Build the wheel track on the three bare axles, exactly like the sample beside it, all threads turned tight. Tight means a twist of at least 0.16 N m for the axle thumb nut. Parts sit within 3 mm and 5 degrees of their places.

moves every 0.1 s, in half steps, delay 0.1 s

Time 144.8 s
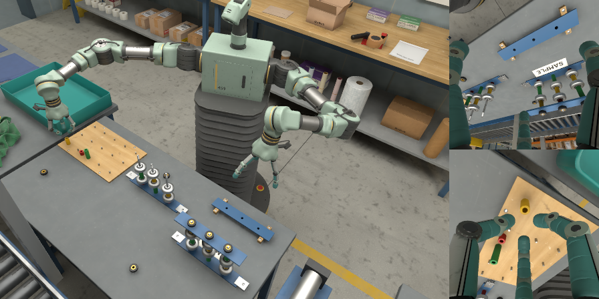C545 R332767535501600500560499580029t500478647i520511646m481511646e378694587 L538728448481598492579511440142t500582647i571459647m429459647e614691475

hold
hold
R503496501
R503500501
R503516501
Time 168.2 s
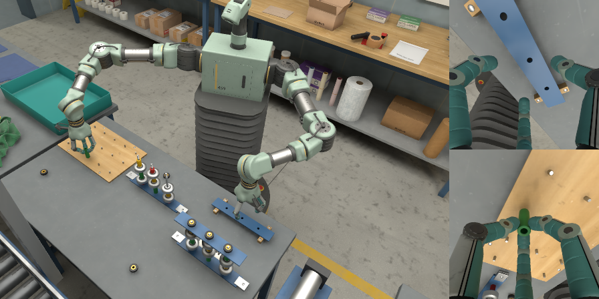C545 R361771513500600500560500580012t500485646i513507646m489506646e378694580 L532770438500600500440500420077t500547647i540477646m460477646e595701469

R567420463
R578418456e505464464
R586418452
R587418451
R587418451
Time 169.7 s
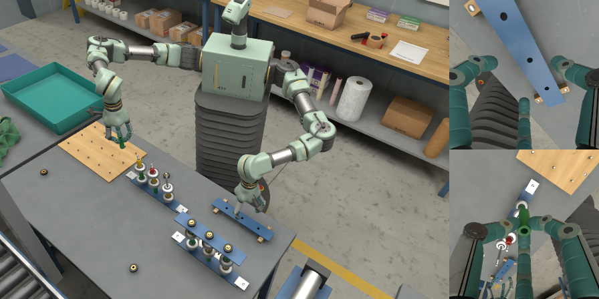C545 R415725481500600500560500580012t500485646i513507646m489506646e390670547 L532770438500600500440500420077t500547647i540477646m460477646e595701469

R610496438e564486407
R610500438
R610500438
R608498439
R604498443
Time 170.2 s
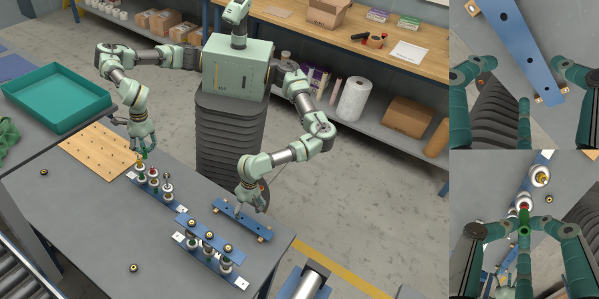C545 R439724467500600500560500580012t500485646i513507646m489507646e404667528 L532770438500600500440500420077t500547647i540477646m460477646e595701469

R587498454
R566498466
R535498481
R514498493
R501498502
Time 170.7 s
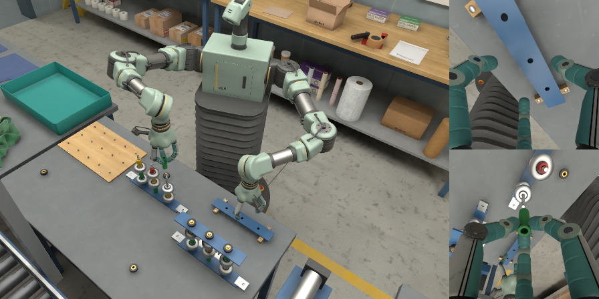C545 R457724457500600500560500580012t500485646i513507646m489507646e417667515 L532770438500600500440500420077t500547647i540477646m460477646e595701469

hold
hold
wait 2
R499498503
R497498504
hold
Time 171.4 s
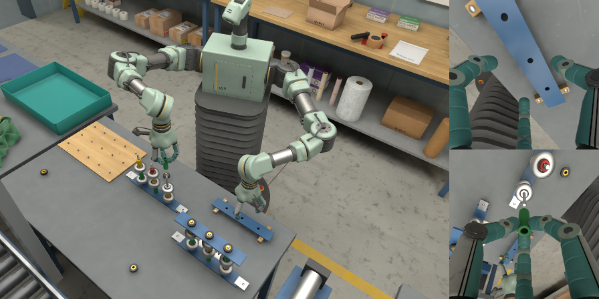C545 R457724456500600500560500580012t500485646i513507646m489507646e417667515 L532770438500600500440500420077t500547647i540477646m460477646e595701469

hold
R500498504
hold
hold
R501514502
R501528502
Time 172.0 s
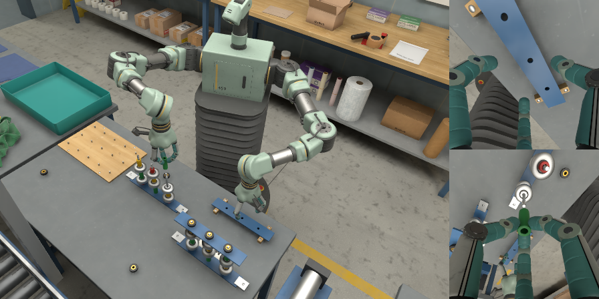C545 R457724457500600500560500580012t500485646i513507646m489507646e417667515 L532770438500600500440500420077t500547647i540477646m460477646e595701469

R500538504
R500534504
R500528504
R501528502
R501538502
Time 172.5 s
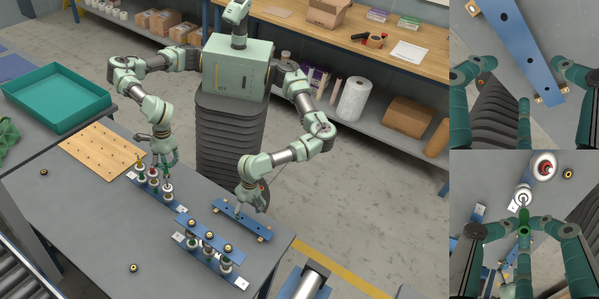C545 R457732457500600500560500580012t500485646i513507646m489507646e416671514 L532770438500600500440500420077t500547647i540477646m460477646e595701469

R501554502
R499570503
R499574503
R499564503
R500546504t500505498i492495496m508497496
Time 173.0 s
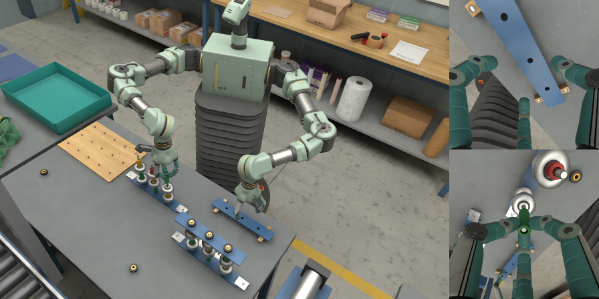C545 R457746457500600500560500580012t500485646i513507646m489507646e415679513 L532770438500600500440500420077t500547647i540477646m460477646e595701469

R502524504t500502500i497498499m503499499
Rt500499500i501500500m499500500
R501500502t500498500i502501500m498501500
Rt500497499i503502499m497502499
Rt500496500i504502500m497502500
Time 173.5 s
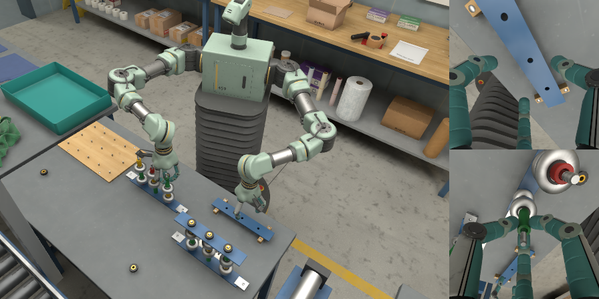C545 R457751457500600500560500580016t500483646i515508647m487507647e414683513 L532770438500600500440500420077t500547647i540477646m460477646e595701469

Rt500495500i504503500m494504500
hold
Ri502502500
hold
hold
hold
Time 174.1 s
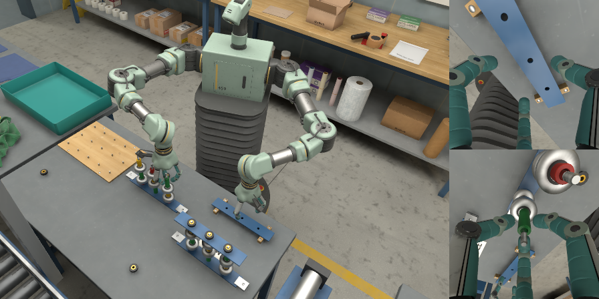C545 R457751457500600500560500580028t500478646i519511646m481511647e414683513 L532770438500600500440500420077t500547647i540477646m460477646e595701469

R500478504t500491500i508504500m492504500 L501478502
R497458508t500484500i514508500m486508500 L501458502
R488436521 L501426502
R477428540t500492500i508505500 L500404504
R460432564 L500386504
R445444584 L499380503
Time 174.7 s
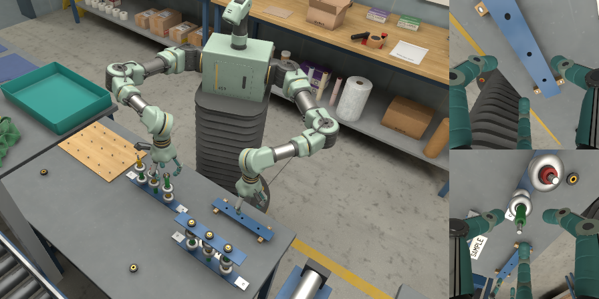C545 R455742459500600500560500580058t500462646i532518646m468518647e412678516 L532760438500600500440500420077t500547647i540477646m460477646e596694469

R434460598 L499382503
R431470602 L499388503
R431476602 L499408503
R432478604 L501430502
R434478603 L503460501
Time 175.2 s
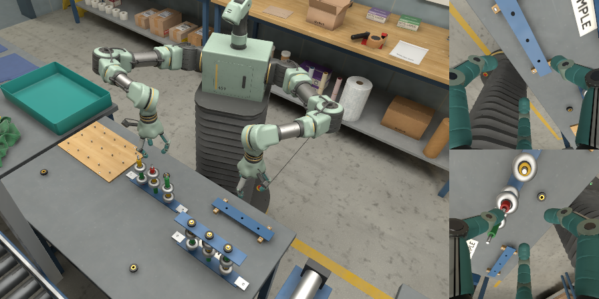C545 R441733480500600499560500580060t500462646i533519646m467519647e396673534 L532735438500600500440500420077t500547647i541477646m460477646e595678471

R434478603
R435478600
R439478594
R450482580
R464484559
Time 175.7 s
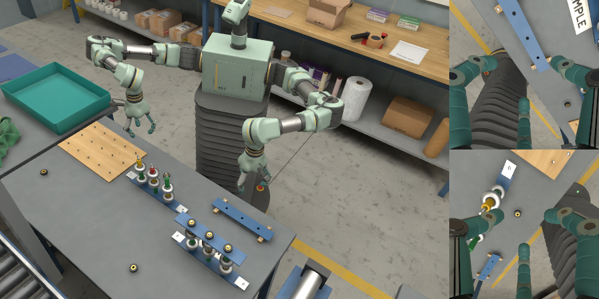C545 R426729502500600499560500580060t500462646i533519646m467519647e384674559 L532730438500600500440500420077t500547647i541477646m460477646e595675471

R482490536
hold
L503498501
hold
hold
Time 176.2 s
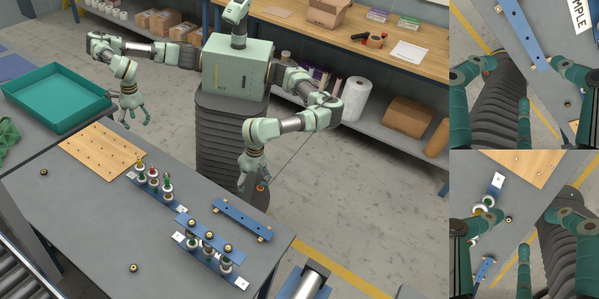C545 R421727510500600500560500580060t500462646i533519646m467519647e382675568 L532730438500600500440500420077t500547647i541477646m460477646e595675471

hold
hold
hold
R503496501 L502498504
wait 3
B500500499
B501500490
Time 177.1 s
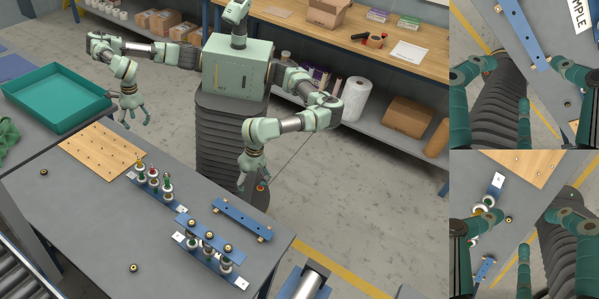C545 R421727510500600500560500580060t500462646i533519646m467519647e382675568 L532730438500600500440500420077t500547647i541477646m460477646e595675471

B502499474
B504499455
B506498441
B507498433
B506498433
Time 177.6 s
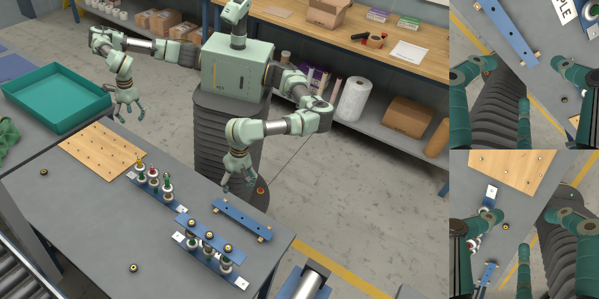C545 R414727520500600500568500573060t500462646i533519646m467519647e381675582 L516730437500600500431500427077t500547647i541477646m460477646e582675463

B505498439
B504499452
B503499470
hold
hold
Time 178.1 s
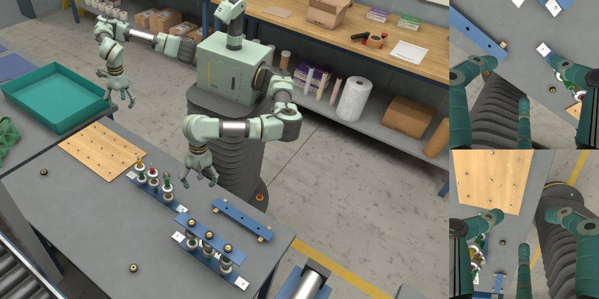C545 R402727540500600500581500559060t500462646i533519646m467519647e382675607 L487730440500600500419500441077t500547647i541477646m460477646e557675452

hold
hold
hold
L516510501500498500500
L534522501500496500500
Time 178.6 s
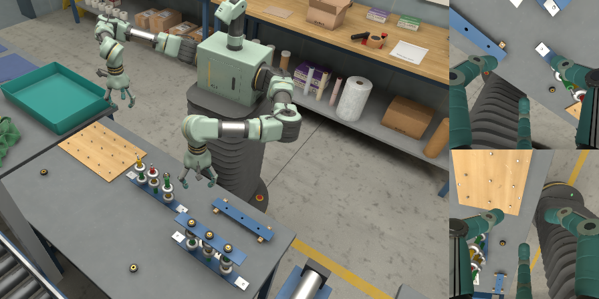C545 R402727540500600500581500559060t500462646i533519646m467519647e382675607 L487730439500600500419500441077t500547647i541477646m460477646e557676452

L559542498500492500500
L574554498500488500500
L588568498500484500500
L592570498500482500500
L595572499500480500500
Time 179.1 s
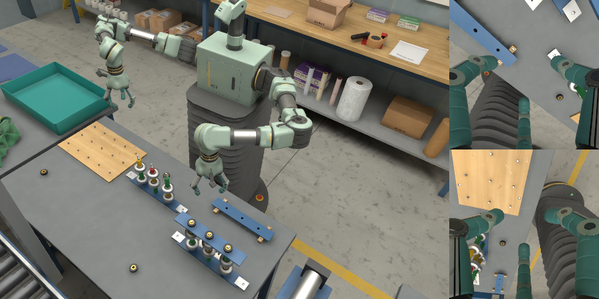C545 R402727540500600500581500559060t500462646i533519646m467519647e382675607 L499740439500600500423500436077t500547647i541477646m460477646e568682451

L595572499500480500500
L593574500500480500500
L591574500500482500500
L586572499500482500500
L580570499500484500500
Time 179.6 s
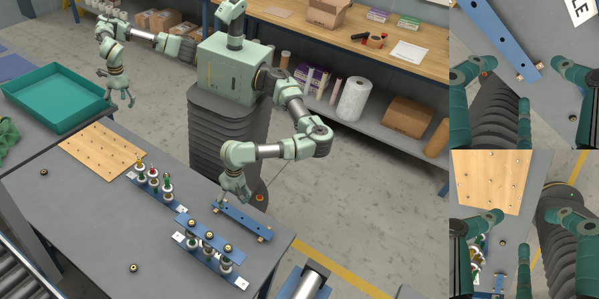C545 R402727540500600500581500559060t500462646i533519646m467519647e382675607 L519757438500600500434500425077t500547647i541477646m460477646e588692453

L560562500500488500500
L540550501
L521530501
hold
hold
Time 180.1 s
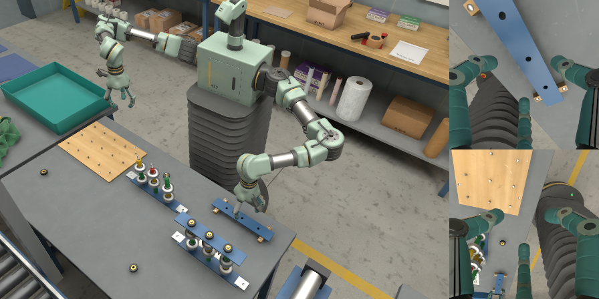C545 R402727540500600500581500559060t500462646i533519646m467519647e382675607 L532770438500600500440500420077t500547647i541477646m460477646e599699457

hold
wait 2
L498498501
hold
L498498501500498500500
hold
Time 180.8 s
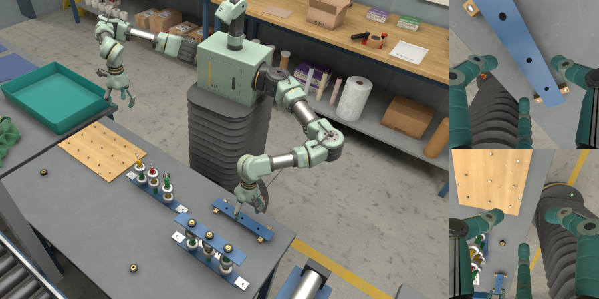C545 R402727540500600500581500559060t500462646i533519646m467519647e382675607 L532771438500600500440500420077t500547647i541477646m460477646e599699457

hold
hold
L503510501
L503526501
L503544501
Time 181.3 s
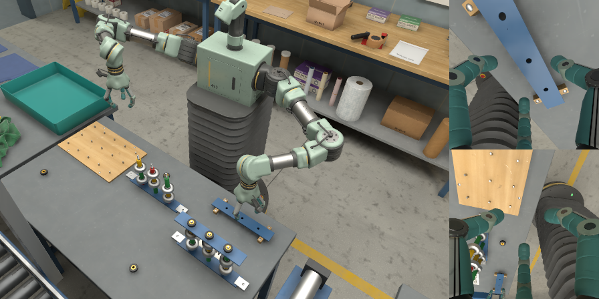C545 R402727540500600500581500559060t500462646i533519646m467519647e382675607 L532772438500600500440500420077t500547647i541477646m460477646e598700457

L503550501
L501550502
L501542502
L501526502
hold
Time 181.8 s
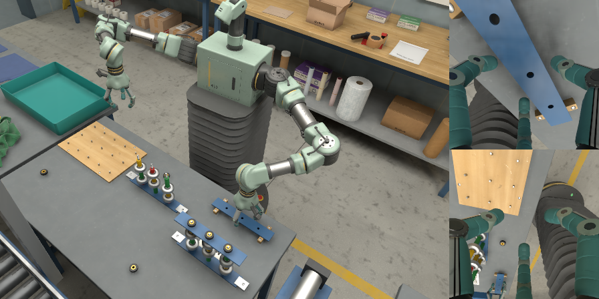C545 R402727540500600500581500559060t500462646i533519646m467519647e382675607 L532782438500600500440500420077t500547647i541477646m460477646e597705457

hold
Lt500496500i496502500m504502500
Lt500495500
Lt500495500i496502500m504502500
Lt500494500i496502500m504502500
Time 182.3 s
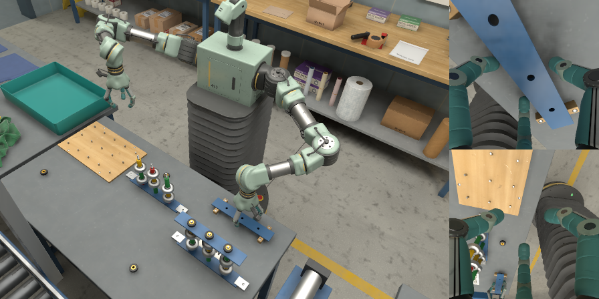C545 R402727540500600500581500559060t500462646i533519646m467519647e382675607 L532783438500600500440500420071t500543647i538478647m462478646e597706457

Lt500494500i496502500m504502500
Lt500494500i496503500m504502500
Lt500499500i496503500m504502500
Li499501500m504503500
Li501500500m504503500
Lm504503500
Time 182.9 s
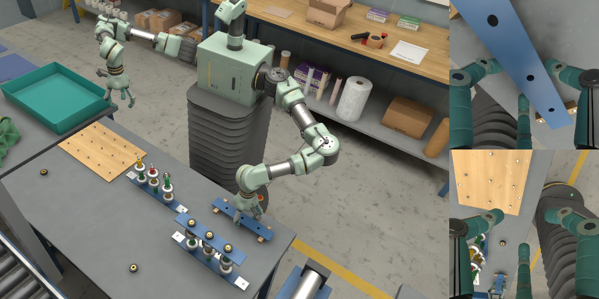C545 R402727540500600500581500559060t500462646i533519646m467519647e382675607 L532783438500600500440500420061t500539647i533481647m468481647e597706457

Lm504503500
Lm504503500
Lt500495499i496502499m503503499
Lt500490498i490506498m508506497
Lt500485496i484509496m513509495
Lt500485496m513510495
Lt500483495i490509496m511511495
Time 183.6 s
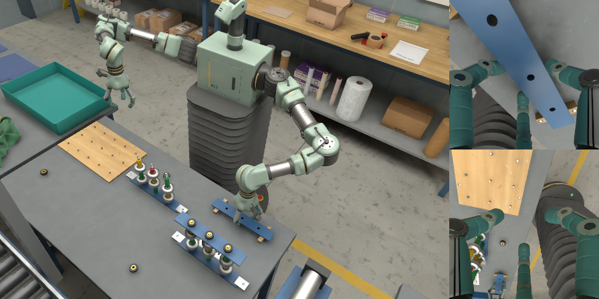C545 R402727540500600500581500559060t500462646i533519646m467519647e382675607 L532783438500600500440500420052t500538647i528482646m475483646e597706457

L501496502i495510497m507512496
Lt500485496i497510498
Li498510498m505513497
hold
hold
L501484502i498510498m503513497
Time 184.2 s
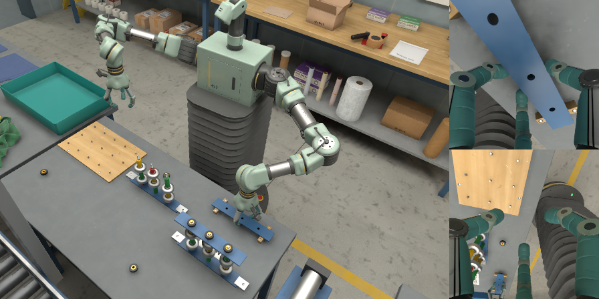C545 R402727540500600500581500559060t500462646i533519646m467519647e382675607 L532783438500600500440500420047t500538647i524483645m478484645e597706457

L499470503
L488450508i499510499m502514497
L475440512i492507497m509508496
L453430523
L439428530
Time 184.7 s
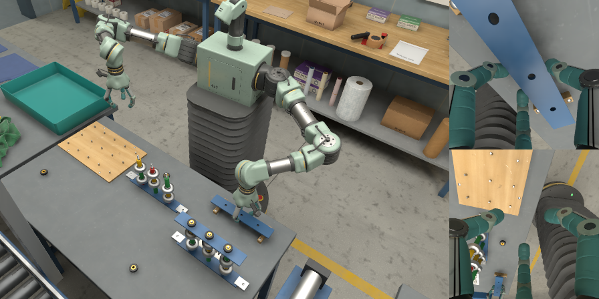C545 R402727540500600500581500559060t500462646i533519646m467519647e382675607 L530777439500600500440500420047t500539647i524484645m478484645e597703456

L426430536
L424436536500502500500i496508497m505511496
L422438536
L422438536
L420438536
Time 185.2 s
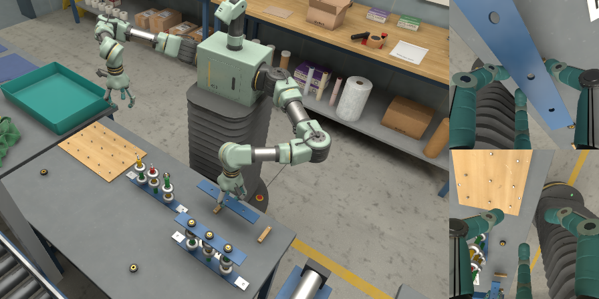C545 R402727540500600500581500559060t500462646i533519646m467519647e382675607 L514762445500600500440500420044t500538647i521484644m481483644e584697452

L421440538m504511497
L421444538
L419446539i497509498m503512497
L416450538
L414452539
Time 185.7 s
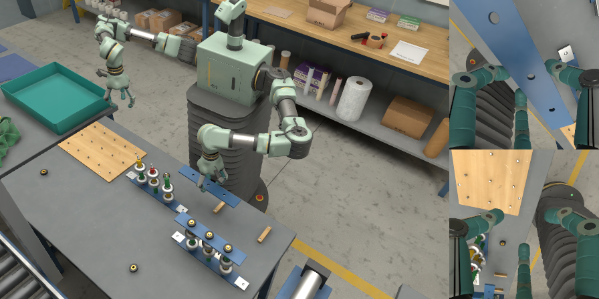C545 R402727540500600500581500559060t500462646i533519646m467519647e382675607 L496750453500600500440500420044t500538647i521484644m481484644e566690450

L414454539
L414456539
L414458542
L414460542
L414460542i498510498m503512497
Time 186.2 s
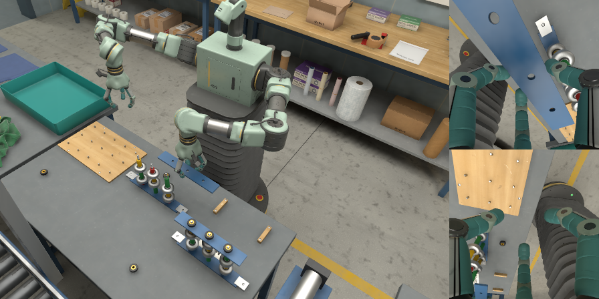C545 R402727540500600500581500559060t500462646i533519646m467519647e382675607 L476740462500600500440501420044t500538647i521484644m481484644e546684452

L417462540
L428466535
L442472528
L468482516t500483495i498509498m502512497
hold
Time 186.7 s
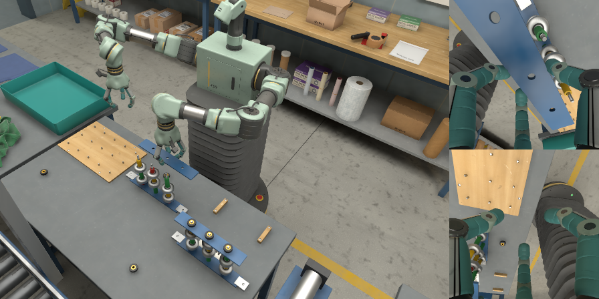C545 R402727540500600500581500559060t500462646i533519646m467519647e382675607 L458733470501600500440501420044t500539647i522484644m481484644e527679459

hold
hold
hold
hold
Li499509498m501513497
